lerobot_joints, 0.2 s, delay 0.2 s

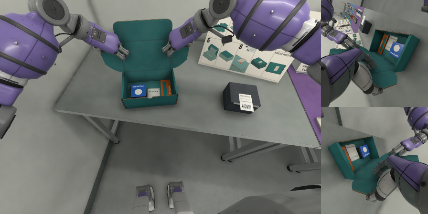R joints 85 44 -72 90 92 -56 -79, 561 -121 1036, 55 0 -84, -23 96 -15, 57, tips 14 10 124, 24 82 125, 6 83 125, -10 41 66. L joints 66 35 -40 89 76 -76 -83, 562 133 1036, 54 0 -84, 25 95 17, 57, tips 14 -11 124, 24 -82 126, 7 -83 125, -10 -40 66. Torso joints 510. Base. Head -6 60. Camera 103 -7 1388, 50 -5 -87, -10 -99 0
{"right_j1.pos": 84.6, "right_j2.pos": 44.5, "right_j3.pos": -71.8, "right_j4.pos": 89.7, "right_j5.pos": 91.9, "right_j6.pos": -56.3, "right_j7.pos": -78.6, "right_grip.pos": 59, "right_thumb_x.pos": 14.3, "right_thumb_y.pos": 10.3, "right_thumb_z.pos": 124.4, "right_index_x.pos": 23.8, "right_index_y.pos": 82.0, "right_index_z.pos": 125.4, "right_middle_x.pos": 5.8, "right_middle_y.pos": 82.7, "right_middle_z.pos": 125.1, "right_ring_x.pos": -9.9, "right_ring_y.pos": 40.5, "right_ring_z.pos": 65.9, "left_j1.pos": 66.3, "left_j2.pos": 35.5, "left_j3.pos": -40.5, "left_j4.pos": 88.6, "left_j5.pos": 76.2, "left_j6.pos": -76.1, "left_j7.pos": -83.1, "left_grip.pos": 60, "left_thumb_x.pos": 13.8, "left_thumb_y.pos": -10.7, "left_thumb_z.pos": 124.1, "left_index_x.pos": 23.9, "left_index_y.pos": -82.4, "left_index_z.pos": 125.8, "left_middle_x.pos": 7.4, "left_middle_y.pos": -83.4, "left_middle_z.pos": 125.5, "left_ring_x.pos": -10.1, "left_ring_y.pos": -40.2, "left_ring_z.pos": 66.4, "t1.pos": 509.7, "forward.pos": 0.0, "left.pos": 0.0, "turn_left.pos": 0.0, "pan.pos": -5.8, "tilt.pos": 60.2}

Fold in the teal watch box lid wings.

{"right_j1.pos": 83.2, "right_j2.pos": 46.2, "right_j3.pos": -71.2, "right_j4.pos": 92.8, "right_j5.pos": 89.4, "right_j6.pos": -52.1, "right_j7.pos": -71.2, "right_grip.pos": 57, "right_thumb_x.pos": 16.3, "right_thumb_y.pos": 12.4, "right_thumb_z.pos": 124.4, "right_index_x.pos": 23.8, "right_index_y.pos": 81.9, "right_index_z.pos": 125.4, "right_middle_x.pos": 6.0, "right_middle_y.pos": 81.8, "right_middle_z.pos": 125.1, "right_ring_x.pos": -10.0, "right_ring_y.pos": 40.9, "right_ring_z.pos": 65.4, "left_j1.pos": 63.1, "left_j2.pos": 36.8, "left_j3.pos": -38.2, "left_j4.pos": 92.3, "left_j5.pos": 74.8, "left_j6.pos": -71.8, "left_j7.pos": -76.2, "left_grip.pos": 55, "left_thumb_x.pos": 17.9, "left_thumb_y.pos": -14.2, "left_thumb_z.pos": 124.1, "left_index_x.pos": 23.6, "left_index_y.pos": -82.3, "left_index_z.pos": 125.8, "left_middle_x.pos": 5.6, "left_middle_y.pos": -81.9, "left_middle_z.pos": 125.0, "left_ring_x.pos": -10.1, "left_ring_y.pos": -40.0, "left_ring_z.pos": 66.3, "t1.pos": 509.6, "forward.pos": -0.1, "left.pos": 0.0, "turn_left.pos": 0.0, "pan.pos": -5.8, "tilt.pos": 60.2}
